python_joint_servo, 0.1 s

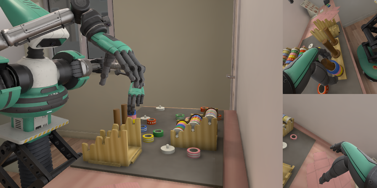R joints 121 50 -83 99 -100 87 -131, 553 -183 1159, 0 0 -100, 100 0 0, 96, tips 15 -12 123, 21 106 124, 4 106 125, -13 107 122, -28 104 102. L joints 107 98 -100 127 117 -65 -42, 348 271 944, -10 -4 -99, -39 92 1, 65, tips 15 -6 124, 23 -86 125, 6 -87 125, -10 -41 61, -21 -39 55. Torso joints 226. Base. Camera 878 -764 1260, -41 89 -20, 91 41 -4
right.servo_j([2.115, 0.867, -1.456, 1.720, -1.738, 1.521, -2.294])
right.gripper.move(0.096)
right.move_thumb(0.015, -0.012, 0.123)
right.move_index(0.021, 0.106, 0.124)
right.move_middle(0.004, 0.106, 0.125)
right.move_ring(-0.013, 0.107, 0.122)
right.move_little(-0.028, 0.104, 0.102)
left.servo_j([1.876, 1.715, -1.739, 2.223, 2.040, -1.142, -0.728])
left.gripper.move(0.065)
left.move_thumb(0.015, -0.006, 0.124)
left.move_index(0.023, -0.086, 0.125)
left.move_middle(0.006, -0.087, 0.125)
left.move_ring(-0.010, -0.041, 0.061)
left.move_little(-0.021, -0.039, 0.055)
torso.move(0.226)
base.move(0.000, 0.000, 0.000)

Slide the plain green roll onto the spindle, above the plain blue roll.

right.servo_j([2.115, 0.867, -1.456, 1.719, -1.738, 1.521, -2.295])
left.servo_j([1.894, 1.694, -1.707, 2.194, 2.062, -1.176, -0.707])
left.move_thumb(0.015, -0.006, 0.125)
left.move_index(0.023, -0.087, 0.125)
left.move_ring(-0.010, -0.041, 0.064)
left.move_little(-0.021, -0.039, 0.058)
